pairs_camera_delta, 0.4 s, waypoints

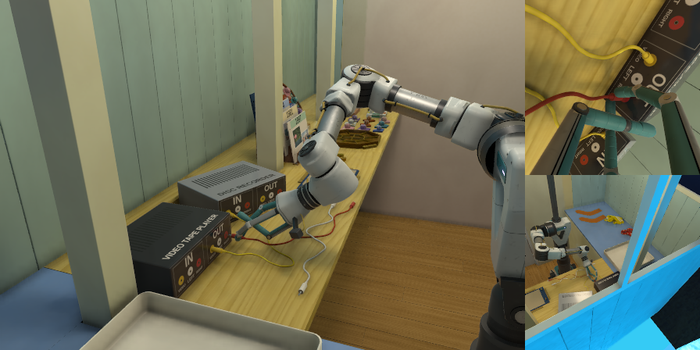R -52 157 1040, -73 50 47, -60 -80 -9, 35, tips 0 52 156, 8 4 200, -11 2 200. Camera 553, -3 -93 -36

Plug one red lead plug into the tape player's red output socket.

position x=-13 y=-1 z=+5 rotation rx=-0.1 ry=-0.7 rz=-0.5 grip=-15 thumb thumb_x=+0 thumb_y=+0 thumb_z=+1 index index_x=-16 index_y=-3 index_z=-5 middle middle_x=+16 middle_y=-3 middle_z=-5
